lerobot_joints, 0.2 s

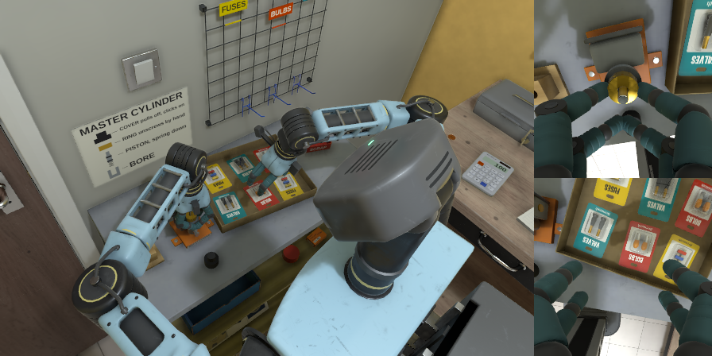R joints 75 67 -74 133 -108 87 -29, 421 -212 157, 30 2 -96, 6 -100 0, 78, tips 18 -47 131, 19 47 131, -19 47 131, -19 -47 131. L joints 75 10 -81 78 -106 93 -44, 483 -14 87, 0 0 -100, -35 -94 0, 22, tips 19 19 130, 19 -19 131, -19 -5 126, -19 5 126. Torso joints 700. Base. Camera 7 301 933, 41 -50 -76, -71 -70 8
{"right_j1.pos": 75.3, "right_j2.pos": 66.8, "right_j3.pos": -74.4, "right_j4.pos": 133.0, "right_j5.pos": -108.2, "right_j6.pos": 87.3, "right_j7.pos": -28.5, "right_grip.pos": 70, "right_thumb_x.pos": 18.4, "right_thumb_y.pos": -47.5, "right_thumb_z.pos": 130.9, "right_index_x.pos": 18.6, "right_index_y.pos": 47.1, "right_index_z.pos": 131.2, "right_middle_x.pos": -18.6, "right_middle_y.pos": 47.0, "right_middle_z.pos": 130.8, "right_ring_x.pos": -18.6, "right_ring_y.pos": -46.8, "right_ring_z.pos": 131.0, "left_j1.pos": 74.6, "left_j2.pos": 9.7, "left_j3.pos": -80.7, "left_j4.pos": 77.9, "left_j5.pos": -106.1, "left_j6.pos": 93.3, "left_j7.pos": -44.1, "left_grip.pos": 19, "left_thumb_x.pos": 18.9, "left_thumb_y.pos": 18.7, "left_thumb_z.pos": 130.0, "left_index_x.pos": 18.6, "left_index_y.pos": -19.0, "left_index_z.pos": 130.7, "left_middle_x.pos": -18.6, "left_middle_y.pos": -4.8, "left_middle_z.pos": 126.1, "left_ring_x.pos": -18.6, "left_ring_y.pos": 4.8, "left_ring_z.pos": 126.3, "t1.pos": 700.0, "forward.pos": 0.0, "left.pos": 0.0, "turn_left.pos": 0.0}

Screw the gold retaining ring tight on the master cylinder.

{"right_j1.pos": 75.2, "right_j2.pos": 66.8, "right_j3.pos": -74.4, "right_j4.pos": 132.8, "right_j5.pos": -108.2, "right_j6.pos": 87.2, "right_j7.pos": -28.6, "right_grip.pos": 70, "right_thumb_x.pos": 18.4, "right_thumb_y.pos": -47.9, "right_thumb_z.pos": 130.7, "right_index_x.pos": 18.6, "right_index_y.pos": 47.0, "right_index_z.pos": 131.3, "right_middle_x.pos": -18.6, "right_middle_y.pos": 46.8, "right_middle_z.pos": 131.1, "right_ring_x.pos": -18.6, "right_ring_y.pos": -47.0, "right_ring_z.pos": 131.4, "left_j1.pos": 74.6, "left_j2.pos": 9.1, "left_j3.pos": -80.6, "left_j4.pos": 77.1, "left_j5.pos": -106.3, "left_j6.pos": 93.4, "left_j7.pos": -39.9, "left_grip.pos": 6, "left_thumb_x.pos": 18.5, "left_thumb_y.pos": -9.8, "left_thumb_z.pos": 115.3, "left_index_x.pos": 18.6, "left_index_y.pos": 23.6, "left_index_z.pos": 101.7, "left_middle_x.pos": -18.6, "left_middle_y.pos": 22.5, "left_middle_z.pos": 105.3, "left_ring_x.pos": -18.6, "left_ring_y.pos": -22.6, "left_ring_z.pos": 105.4, "t1.pos": 700.0, "forward.pos": 0.2, "left.pos": -0.1, "turn_left.pos": 0.0}
